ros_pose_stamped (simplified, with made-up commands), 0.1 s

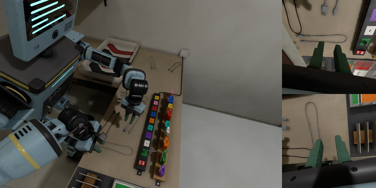R 465 -239 171, 31 2 -95, 9 -100 0, 26. L 543 -65 153, -10 -32 -94, 97 -26 -1, 22. Base. Camera 639 -422 767, -10 67 -73, 97 24 9
right_pose: {position: {x: 0.4649, y: -0.2389, z: 0.1708}, orientation: {x: -0.987, y: -0.046, z: -0.156, w: 0.005}}
right_gripper: {position: 0.0263}
left_pose: {position: {x: 0.5434, y: -0.0650, z: 0.1525}, orientation: {x: 0.781, y: 0.601, z: -0.137, w: 0.096}}
left_gripper: {position: 0.0221}
base: {forward: 0.0000, left: 0.0000, turn_left: 0.000}

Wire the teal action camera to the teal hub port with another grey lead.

right_pose: {position: {x: 0.4650, y: -0.2386, z: 0.1708}, orientation: {x: -0.987, y: -0.046, z: -0.156, w: 0.005}}
left_pose: {position: {x: 0.5435, y: -0.0647, z: 0.1500}, orientation: {x: 0.781, y: 0.601, z: -0.137, w: 0.096}}
base: {forward: 0.0000, left: 0.0002, turn_left: 0.000}
